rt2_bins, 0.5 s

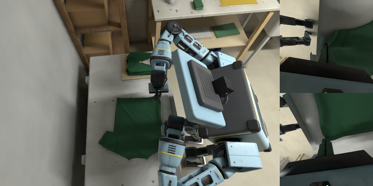R 400 -132 899, -8 -1 -100, 100 5 -8, 3. L 339 121 909, -1 -1 -100, 100 5 -1, 3. Base. Camera 467 416 1940, 4 -47 -88, -100 -4 -3

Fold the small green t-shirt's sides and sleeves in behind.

0 144 129 140 128 151 128 246 158 130 152 128 147 128 247 128 128 128
